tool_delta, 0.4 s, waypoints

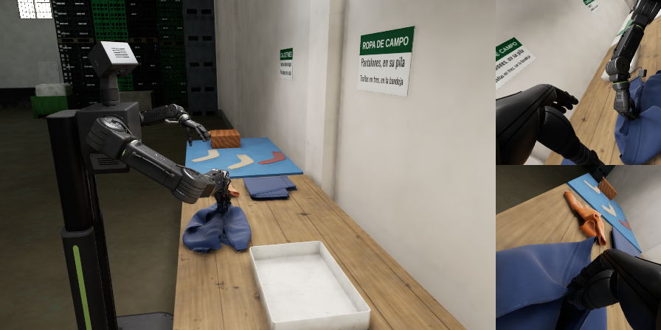R -132 610 1443, 0 100 2, 2 -2 100, 0, tips 12 32 105, 19 42 106, 4 42 106, -11 38 103, -23 40 92. L -244 349 1619, 27 94 -21, -76 35 55, 81, tips 13 10 103, 18 -89 104, 3 -90 105, -11 -90 102, -24 -88 86. Base. Camera 1470, 0 28 96, 100 1 0

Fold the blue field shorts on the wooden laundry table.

R512499459494500500500t505535481i496480489m500490494r500500500l500500500 L500500500500500500500
